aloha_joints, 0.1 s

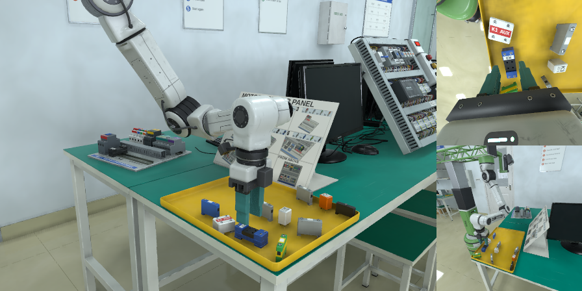R joints 12 29 74 99 -29 -106 -12, 446 -395 69, 0 1 -100, 99 16 0, 41. Torso joints 507. Base. Camera -68 -880 418, 63 73 -26, 75 -66 0
[0.208, 0.502, 1.295, 1.728, -0.502, -1.852, -0.207, 0.44, 0.507, 0.000, 0.000, 0.000]

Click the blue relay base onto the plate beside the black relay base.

[0.212, 0.505, 1.297, 1.701, -0.501, -1.812, -0.179, 0.44, 0.507, 0.000, 0.000, 0.000]
